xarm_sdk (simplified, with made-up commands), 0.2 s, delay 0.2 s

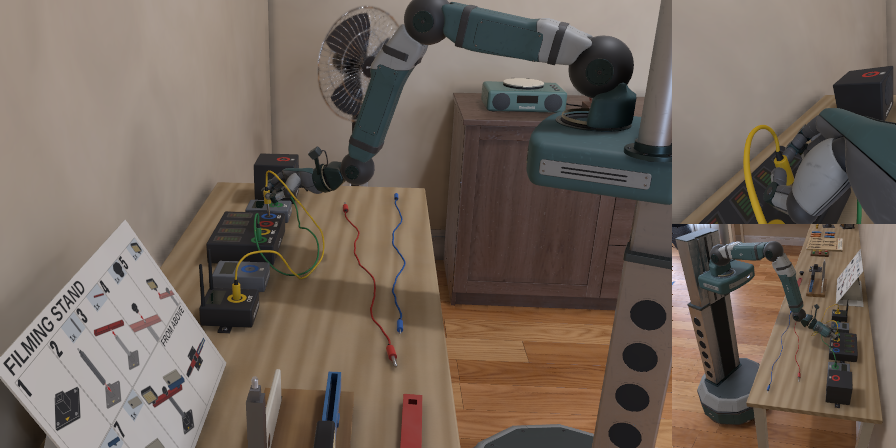R 746 104 115, 60 63 -50, 73 -69 0, 3, tips 19 33 106, 18 58 108, 7 45 62. Base. Camera -105 1453 698, 41 -83 -38, -90 -44 1
arm.set_servo_cartesian([746.2, 103.5, 115.1, 179.8, -60.3, 46.7])
arm.set_gripper_position(27)
arm.move_thumb(19.2, 33.5, 106.5)
arm.move_index(18.3, 58.0, 107.9)
arm.move_middle(6.7, 45.0, 62.0)
base.move(0.0, 0.0, 0.0)

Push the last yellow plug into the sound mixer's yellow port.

arm.set_servo_cartesian([744.4, 113.8, 113.1, 179.8, -60.2, 47.2])
arm.set_gripper_position(3)
arm.move_thumb(20.1, 39.9, 103.2)
arm.move_index(19.3, 51.7, 104.7)
arm.move_middle(6.7, 45.0, 61.9)
